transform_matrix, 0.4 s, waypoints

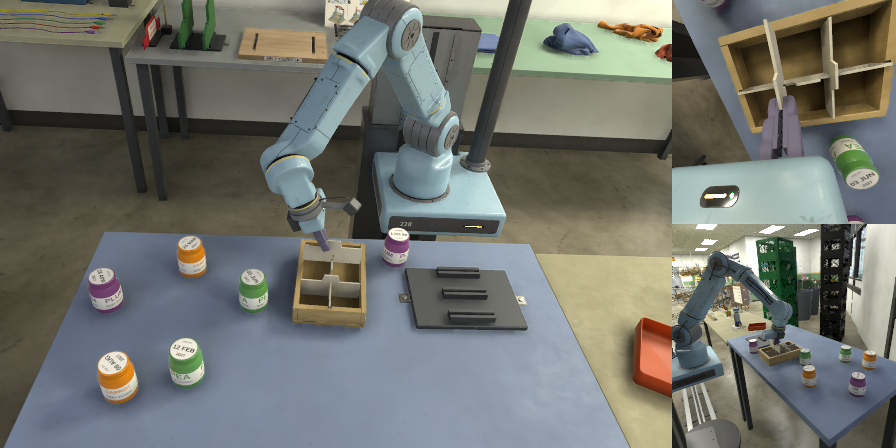R 437 -272 98, 2 41 -91, 100 -6 0, 2. Camera 1249 -327 803, -78 7 -63, 3 100 7
matrix: 0.058 0.998 0.024 0.437 0.908 -0.063 0.414 -0.272 0.415 -0.002 -0.910 0.098; gripper: 0.002

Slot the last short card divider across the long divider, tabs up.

matrix: 0.058 0.998 0.024 0.437 0.908 -0.063 0.413 -0.272 0.414 -0.002 -0.910 0.086; gripper: 0.000
